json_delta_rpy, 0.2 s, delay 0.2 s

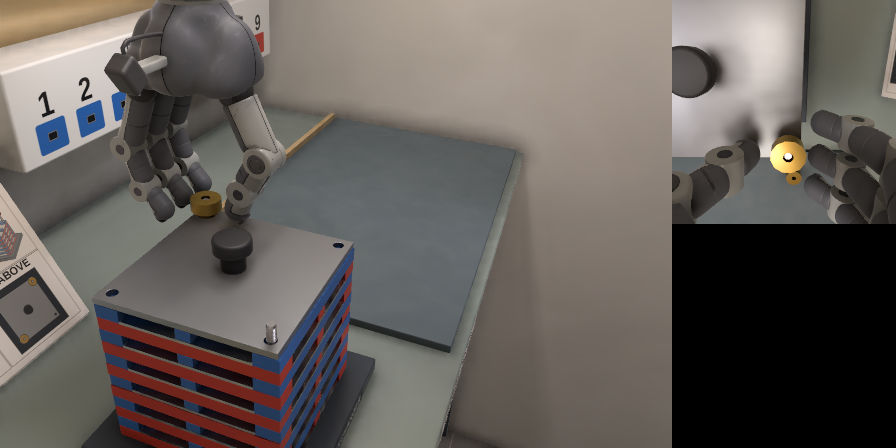R 643 189 200, 0 0 -100, 98 19 0, 39, tips 0 -32 176, 30 30 178, 0 30 178, -30 30 178. Base. Camera 270 530 462, 47 -72 -51, -82 -57 4

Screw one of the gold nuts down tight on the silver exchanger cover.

{"arm": {"position": {"x": 0.1, "y": -1.0, "z": 0.1}, "rotation": {"roll": 0.0, "pitch": -0.1, "yaw": 21.4}, "grip": 0.23, "thumb": {"thumb_x": 0.0, "thumb_y": 3.1, "thumb_z": 0.0}, "index": {"index_x": 0.0, "index_y": -2.6, "index_z": -0.1}, "middle": {"middle_x": 0.0, "middle_y": -3.1, "middle_z": 0.4}, "ring": {"ring_x": 0.0, "ring_y": -2.6, "ring_z": -0.1}}}
